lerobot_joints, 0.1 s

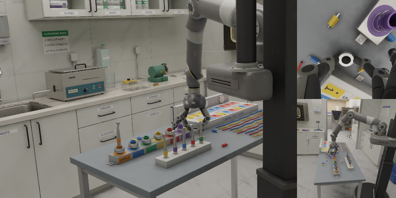R joints -7 68 -14 81 14 39 -88, 670 -33 851, 0 0 -100, 53 85 0, 35, tips 0 -31 175, 30 110 167, 0 27 177, -30 108 171. Torso joints 941. Base. Camera -856 693 1338, 94 -30 -19, -31 -95 -6
{"j1.pos": -6.6, "j2.pos": 68.1, "j3.pos": -14.2, "j4.pos": 81.3, "j5.pos": 14.2, "j6.pos": 39.2, "j7.pos": -87.7, "grip.pos": 23, "thumb_x.pos": 0.0, "thumb_y.pos": -30.9, "thumb_z.pos": 175.1, "index_x.pos": 30.3, "index_y.pos": 110.2, "index_z.pos": 167.2, "middle_x.pos": 0.0, "middle_y.pos": 27.0, "middle_z.pos": 177.2, "ring_x.pos": -30.3, "ring_y.pos": 107.6, "ring_z.pos": 170.5, "t1.pos": 941.1, "forward.pos": 0.0, "left.pos": 0.0, "turn_left.pos": 0.0}

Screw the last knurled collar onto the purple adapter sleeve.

{"j1.pos": -7.5, "j2.pos": 64.3, "j3.pos": -14.3, "j4.pos": 84.3, "j5.pos": 12.9, "j6.pos": 40.1, "j7.pos": -88.4, "grip.pos": 13, "thumb_x.pos": 0.0, "thumb_y.pos": -14.9, "thumb_z.pos": 170.1, "index_x.pos": 30.3, "index_y.pos": 103.2, "index_z.pos": 171.2, "middle_x.pos": 0.0, "middle_y.pos": 3.0, "middle_z.pos": 169.2, "ring_x.pos": -30.3, "ring_y.pos": 109.5, "ring_z.pos": 168.9, "t1.pos": 941.2, "forward.pos": -0.1, "left.pos": 0.0, "turn_left.pos": 0.0}
